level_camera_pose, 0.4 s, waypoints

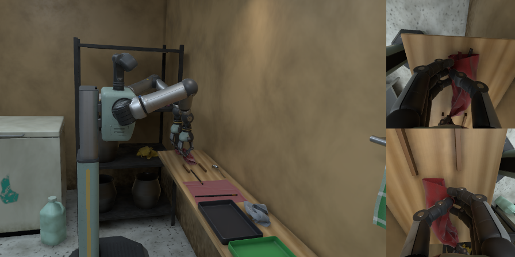R -11 629 1978, 0 100 0, -96 0 -27, 0, tips 0 -5 143, 23 2 144, 0 11 147, -23 3 144. L -74 629 2172, 1 100 0, 96 -1 27, 0, tips 0 5 143, 23 -3 144, 0 -11 147, -23 -2 144. Base. Camera 691, 1 23 97, 100 -6 0
R497657745500600500404500473000t500500500i500500500m500500500r500500500 L481657793501600500596499527000t500500500i500500500m500500500r500500500 B500500500

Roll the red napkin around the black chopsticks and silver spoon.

R492662743500600500404500473000t500505498m500492497 L475662791501600500596500527000t500495498m500508497
